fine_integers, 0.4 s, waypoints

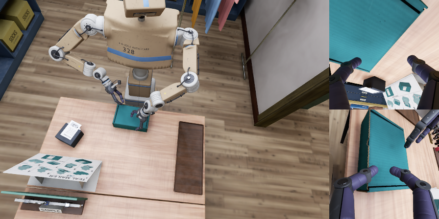R 303 -97 124, 51 63 -59, 81 -11 57, 20, tips 0 -19 145, 0 18 145. L 440 7 122, 12 -41 -90, 89 45 -8, 84, tips 0 51 146, 0 -50 147. Base. Camera 887 84 1303, -43 9 -90, -6 99 13
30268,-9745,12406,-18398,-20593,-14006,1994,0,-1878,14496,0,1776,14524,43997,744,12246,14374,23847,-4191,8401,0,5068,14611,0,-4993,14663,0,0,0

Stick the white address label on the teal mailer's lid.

34081,-19957,12787,-19584,-21226,-15669,2430,0,-2104,14602,0,1996,14623,43859,4019,13778,18645,19769,-3630,8425,0,5094,14609,0,-5029,14661,1,4,4
